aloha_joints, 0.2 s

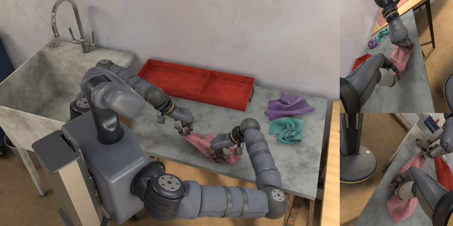R joints 68 35 -76 95 105 -77 -67, 454 -69 18, 1 -2 -100, -51 86 -2, 0, tips 16 41 123, 18 55 124, 6 45 62, -10 43 56, -22 42 51. L joints 77 51 -82 138 54 -71 53, 401 86 85, -1 1 -100, -80 61 1, 0, tips 15 -40 123, 16 -56 124, 6 -45 63, -10 -43 56, -22 -42 51. Torso joints 606. Base. Camera -229 -694 1141, 43 59 -68, 77 -63 -6
[1.349, 0.882, -1.438, 2.409, 0.950, -1.243, 0.926, 0.00, 0.015, -0.040, 0.123, 0.016, -0.056, 0.124, 0.006, -0.045, 0.063, -0.010, -0.043, 0.056, -0.022, -0.042, 0.051, 1.191, 0.610, -1.324, 1.654, 1.831, -1.342, -1.162, 0.00, 0.016, 0.041, 0.123, 0.018, 0.055, 0.124, 0.006, 0.045, 0.062, -0.010, 0.043, 0.056, -0.022, 0.042, 0.051, 0.606, 0.000, 0.000, 0.000]

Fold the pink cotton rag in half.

[1.363, 0.890, -1.423, 2.417, 0.971, -1.260, 0.938, 0.00, 0.019, -0.069, 0.109, 0.022, -0.027, 0.109, 0.006, -0.045, 0.063, -0.010, -0.042, 0.056, -0.021, -0.041, 0.051, 1.213, 0.614, -1.308, 1.666, 1.844, -1.358, -1.127, 0.00, 0.017, 0.055, 0.117, 0.019, 0.041, 0.118, 0.006, 0.045, 0.062, -0.010, 0.043, 0.055, -0.021, 0.042, 0.051, 0.606, 0.000, 0.000, 0.000]
